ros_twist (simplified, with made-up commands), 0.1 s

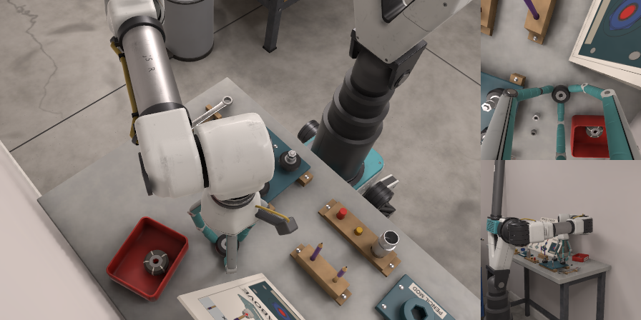R 548 128 13, 0 0 -100, 100 -9 0, 35, tips 0 -24 199, 21 12 199, -21 12 199. Camera 720 312 705, -36 -37 -86, -77 63 6

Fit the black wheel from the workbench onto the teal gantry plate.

twist: {linear: {x: -0.006, y: 0.003, z: 0.069}, angular: {x: 0.00, y: 0.00, z: 0.00}}
gripper: {position: 0.020}
thumb: {thumb_x: 0.000, thumb_y: 0.000, thumb_z: 0.000}
index: {index_x: 0.000, index_y: 0.000, index_z: 0.000}
middle: {middle_x: 0.012, middle_y: -0.003, middle_z: -0.002}
